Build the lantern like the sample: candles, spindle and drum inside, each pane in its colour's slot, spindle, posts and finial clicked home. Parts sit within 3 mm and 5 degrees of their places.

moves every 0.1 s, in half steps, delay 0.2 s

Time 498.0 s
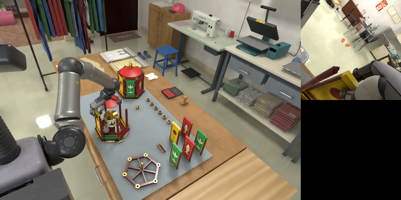C539 R433690444491600502415494448004t513529604i520545605m506546605r492536547e424599413

R499524499
R499526499
R499524499
R500518497
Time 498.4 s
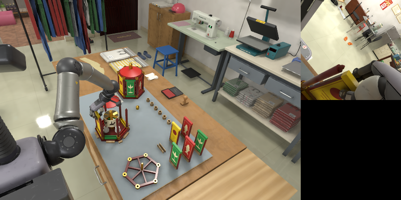C539 R433693444493600504415496447004t513529604i520545605m506546605r492536547e423599414

hold
hold
hold
Rt501505498i499498499m500498499
Rt501500500i500500501m500499500
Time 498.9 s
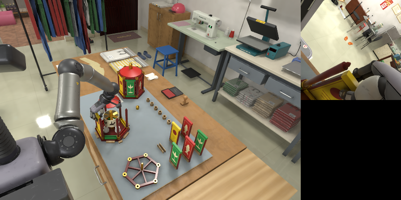C539 R433696444493600504415496447004t513529604i520545605m506546605r492536547e423601415

Rt500498500i500502500m500502500
Rt500497500i500503500m500503500
Rt500496500i500504499m500504500
Rt500492500i500511500m500510500r500500502
Rt500488500i500515500m500515500r500497504
Rt500491500i500513500r500498507
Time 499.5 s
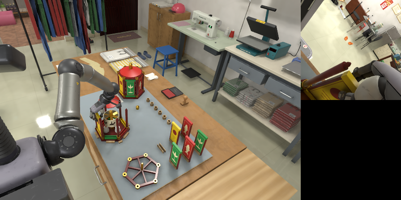C539 R433696444493600504415496447012t513525604i520549605m506549605r492536547e423601415

hold
Rr500499506
Rr500500506
Rr500500507
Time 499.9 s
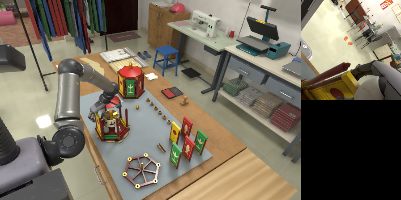C539 R433695444493600505415496447035t513515604i520563605m506563605r492534552e424601415

Rr500501507
hold
Rr499501504
hold
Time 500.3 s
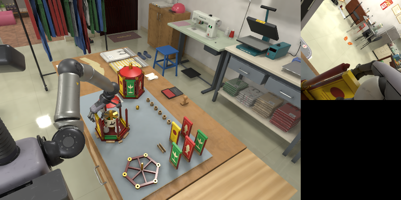C539 R433695444492600505415496447036t513515604i520563605m506563605r492533557e424601415

Rr499501503
hold
Rt500504500i500496500m499497500r501500500
Ri500495500m499496500r501500499
Rt500504500
Rt500503500i500495500m500496500r500500499
Rt500503500i500495500m500496500
Rt500503500i500495500m500496500
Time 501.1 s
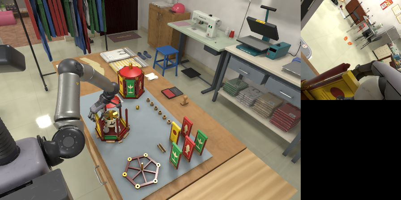C539 R433695444492600505415496447029t513518604i520559605m505560605r492534555e424601415

Ri500495500m500496500
Rt500503500i500495500m500496500
Rt500503500i500495500m500496500
Rt500503500i500495500m500496500
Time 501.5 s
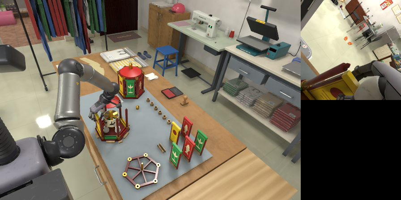C539 R433695444492600505415496447021t513521604i520554605m505555605r492534554e424601415

Rt500503500i500495500m500496500
Rt500503500i500495500m500496500
Rt500504501i499499500m500496501
Rt500504500m500496500
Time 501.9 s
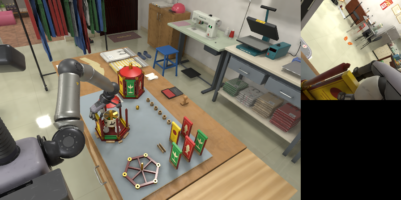C539 R433695444492600505415496447013t513524604i520548606m505551605r492534554e424601415

Rt500504500i499500499m500495500r500500502
Rt500506500m500500499
hold
Rt500503499i500498500m500498499
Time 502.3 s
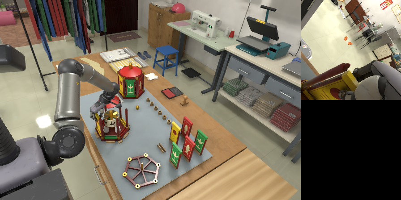C539 R433695444492600505415496447007t513528604i520548606m505547606r492534554e424601415

Rt500506497i499495499m500494498r500500499
Rt501510496i499493498m500492498r500500498
Rt501508497i499496498m500495498
Rt500503500i500500499m500500499r500500501
